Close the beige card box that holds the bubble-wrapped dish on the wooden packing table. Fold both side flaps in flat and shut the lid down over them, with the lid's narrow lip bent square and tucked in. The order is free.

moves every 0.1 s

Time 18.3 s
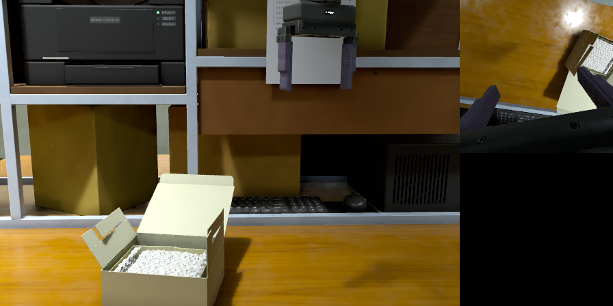C510 R536509429500600499410500457110e585413382

R500500500500500500460
R494508499503503500460
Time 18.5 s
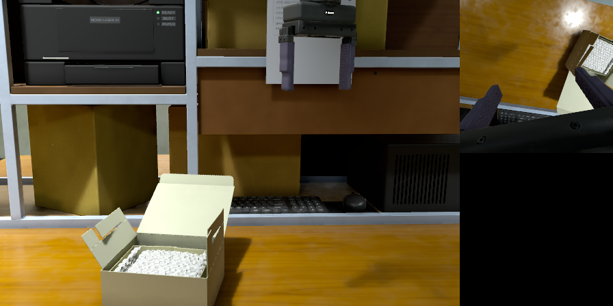C510 R536509430500600500410500457093e585413382

R485520497506509500460
R477532495509512499460
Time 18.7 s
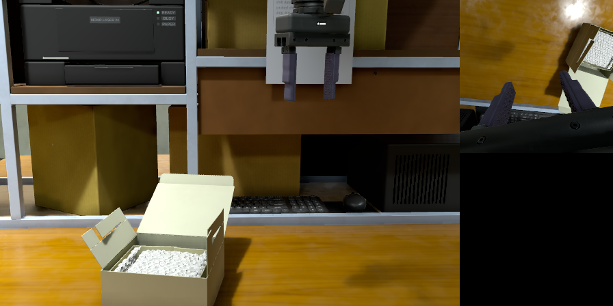C510 R532515429501600505406503465053e582414381

R472540495510513499460
R470543494510513500460
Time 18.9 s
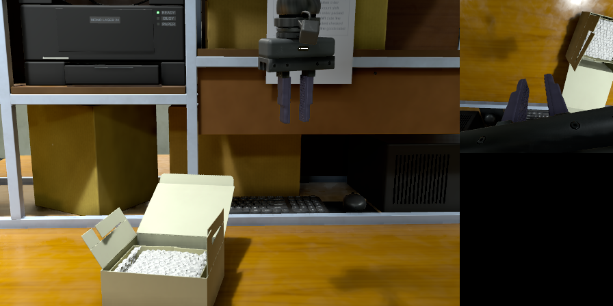C510 R527522428502599511404505472024e574418380

R470543494510513501477
R470543494510513502500
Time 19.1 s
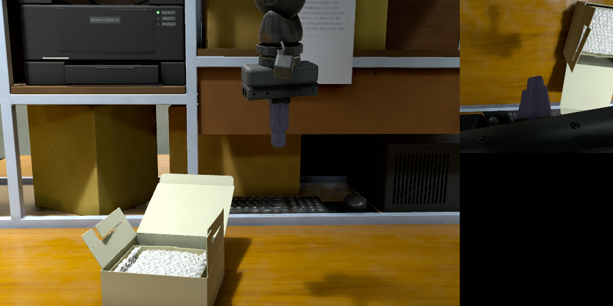C510 R519534426503598520401507485000e564423378

R469544494510513502500
R469544494510512502500
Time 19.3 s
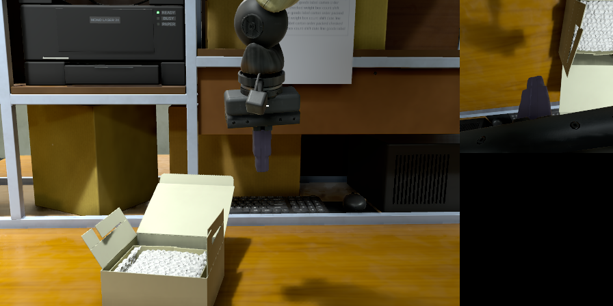C510 R514541425504597525400506492000e554430374

R469544494510512503500
R472540494511512503500
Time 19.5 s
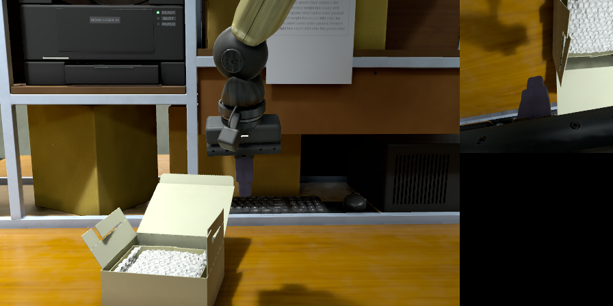C510 R506553424505594534400504504000e544439369

R477534495511512503500
R484522497508509503500
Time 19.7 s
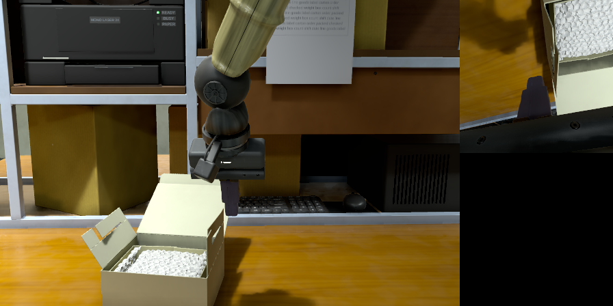C510 R502559423506592539401502511000e536448362

R494509499
hold
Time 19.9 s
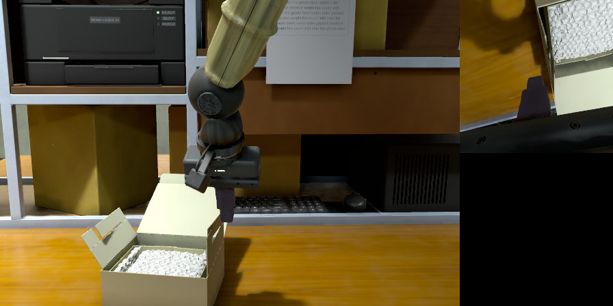C510 R500561423507591542401500515000e534451360

hold
R500501501
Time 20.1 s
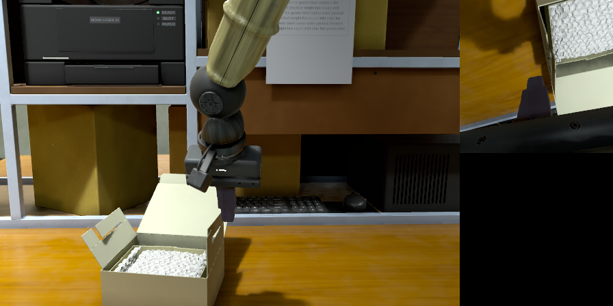C510 R500561423506591542401500515000e534451360

R501511507
R502519513
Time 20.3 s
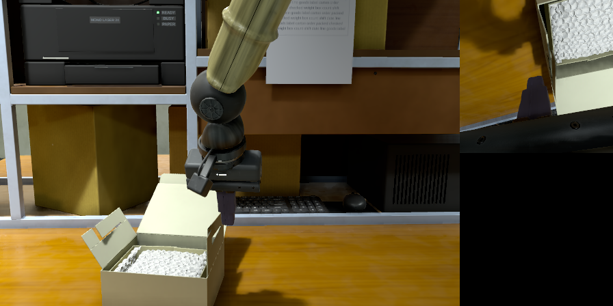C510 R500563424506591542401500515000e533452361

R491516512500501500500
R479509507
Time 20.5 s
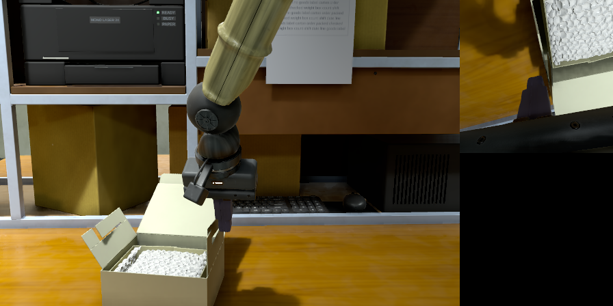C510 R497567427507591542401500516000e532457363

R476509503
R479513503
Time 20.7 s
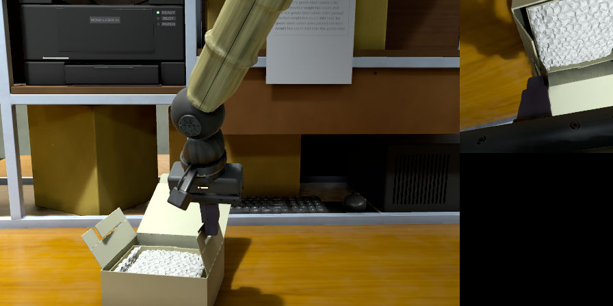C510 R492570428507591542401500516000e530461364

R483517503
R486519503
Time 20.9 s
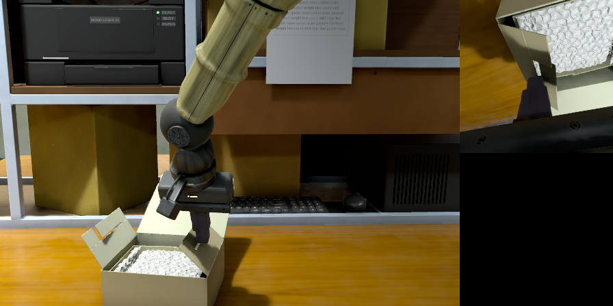C510 R490573428507591542401500516000e529466365

R489519502
R491516502501499501500
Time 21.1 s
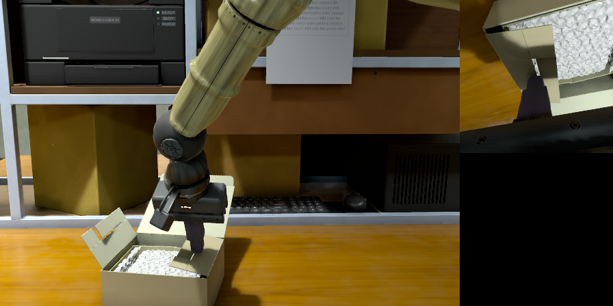C510 R487577429507591542401501516000e527471366

R490498501503497504500
R487479501506496508500
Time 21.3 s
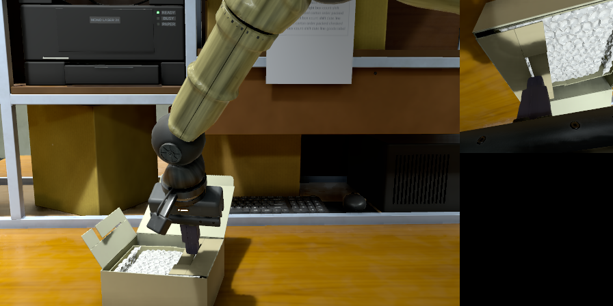C510 R484576429502589545401496513000e527473366

R476470504507495510500
R465472507507494509500
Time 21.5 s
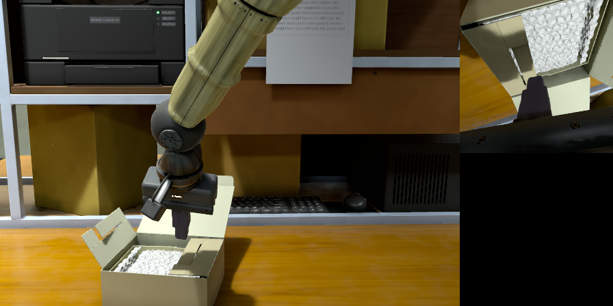C510 R478569430494587549401488509000e527469362

R457476510507494509500
R453481509507494509500
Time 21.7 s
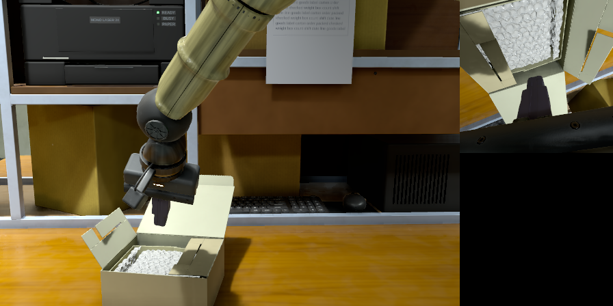C510 R468565432486584553402481503000e527469361

R451485508508494508500
R450489508508494508500
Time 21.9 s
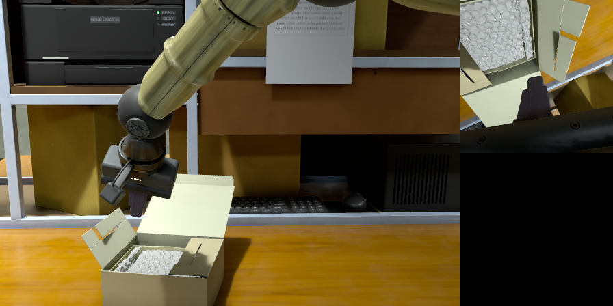C510 R460562433480580556403477499000e525474361

R451497508507494509500
R456504507507493509500
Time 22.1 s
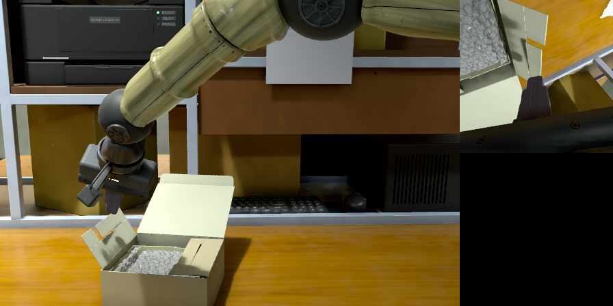C510 R449561435473576559405471494000e524482363

R464514503508493509500
R473519500507493508500
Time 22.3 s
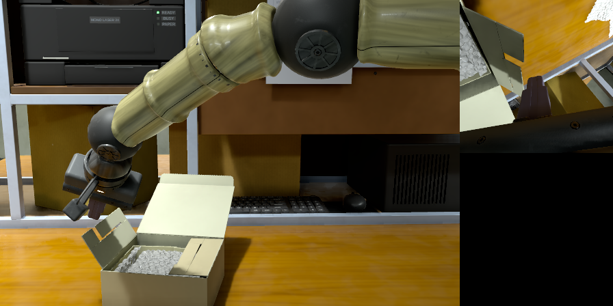C510 R439565435463569562408464485000e524491364

R493514496504495505500
R513504497
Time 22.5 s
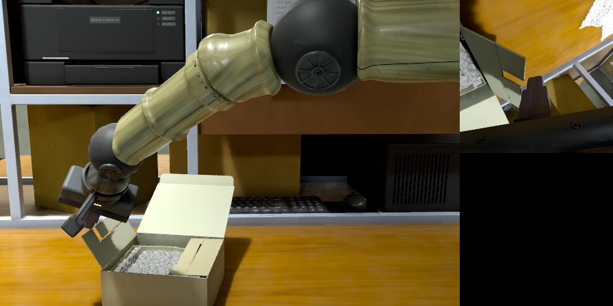C510 R439568434459567562410462481000e523496362

R525493497
R529490496
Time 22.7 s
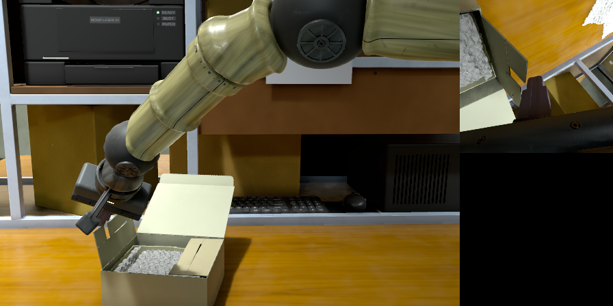C510 R443566434459566562410462481000e523489358

R518491497
hold
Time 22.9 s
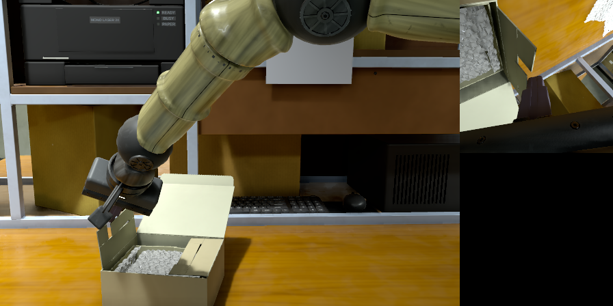C510 R448564433459566562410461482000e523484354

hold
R500500500
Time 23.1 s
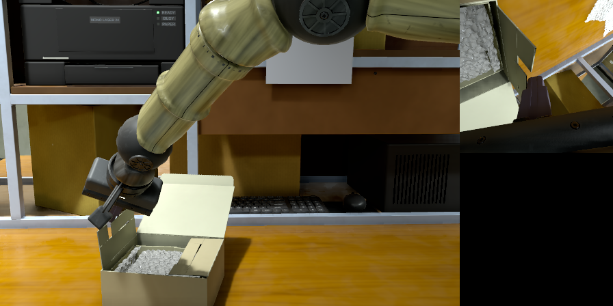C510 R448564434459567562410462482000e523483354

hold
R501500498500500500522
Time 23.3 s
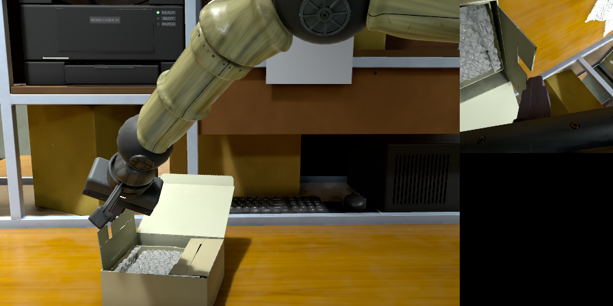C510 R448564434459567562410462482000e523483354

R510504496
R520510494
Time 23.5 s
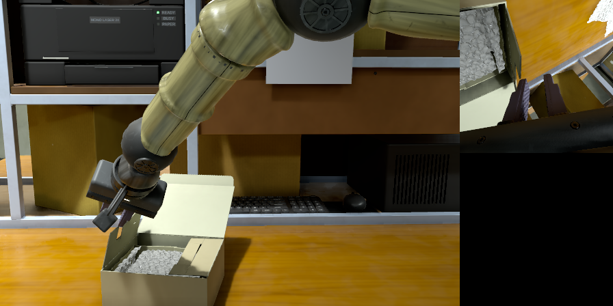C510 R451566433459567562410461482022e522483353

R525517494
R524524495
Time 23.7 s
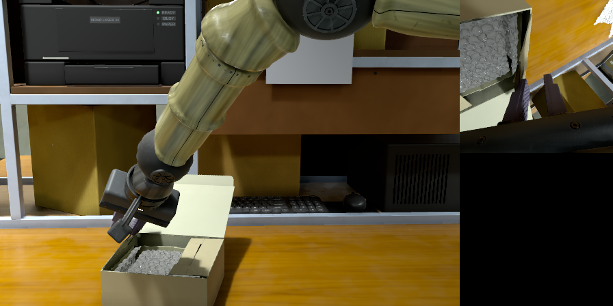C510 R456570432459567562410461482022e522483349

R517527497
R510521498
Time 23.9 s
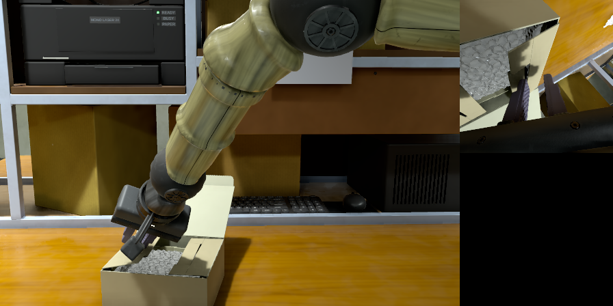C510 R459576431459566563410461482022e522487347

R509503502498498501500
R513486507495496503500
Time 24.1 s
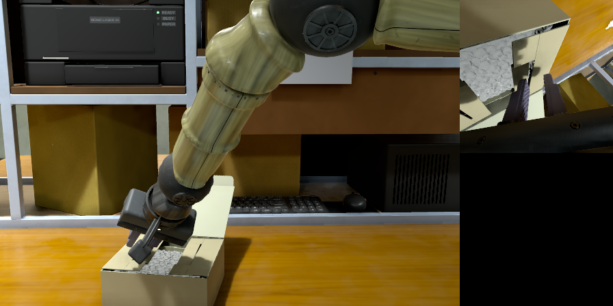C510 R461575432457567560410460481022e522487348

R522479512493496504500e509459527
R529482517493496504500e512463531
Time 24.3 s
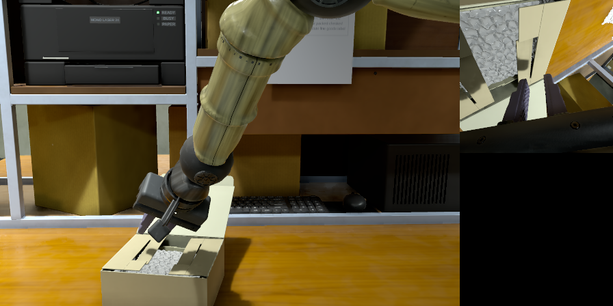C510 R465572434454568557412457480022e523478353

R534488522494496504500
R538493525494496504500
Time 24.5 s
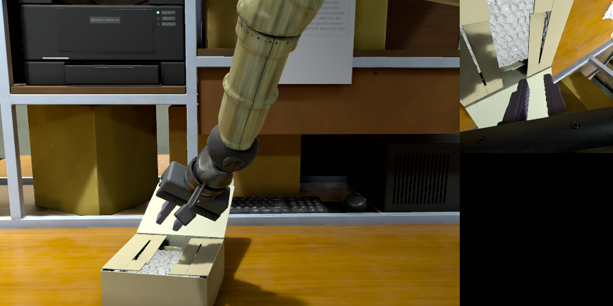C510 R475569440450570551414453480022e526471361

R540495527494496504500
R539496528494496505500
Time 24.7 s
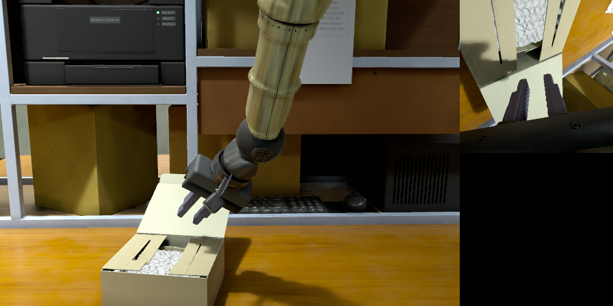C510 R483568446446570546416449479022e530466371

R538498530494496505500e525489549
R538500531494497504500e527493548
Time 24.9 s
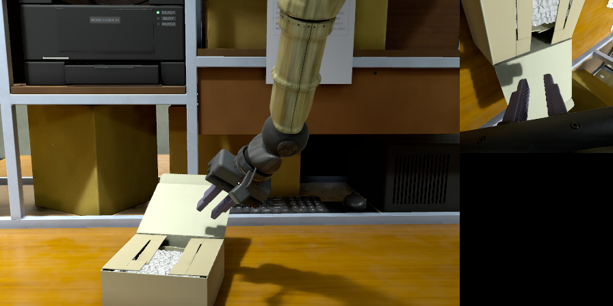C510 R489567452443570543418446479022e535464381

R536500532493497504500e530496547
R534499533494497505500
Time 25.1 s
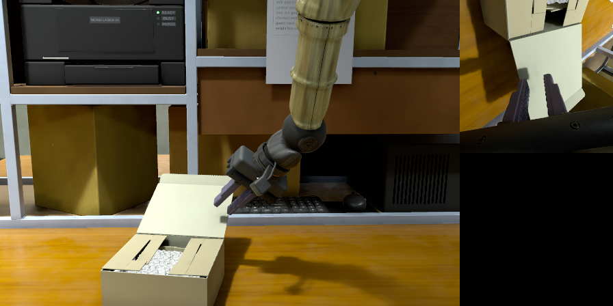C510 R499568461439570537421442480022e542463392

R531498535494497505500
R527498538494497505500
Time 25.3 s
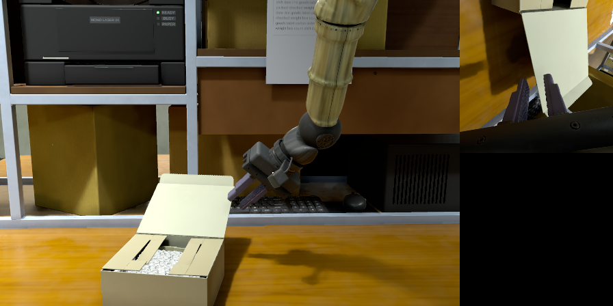C510 R504567466436569534423439481022e549463401

R523498539494497505500e531512536
R517499536495497505500
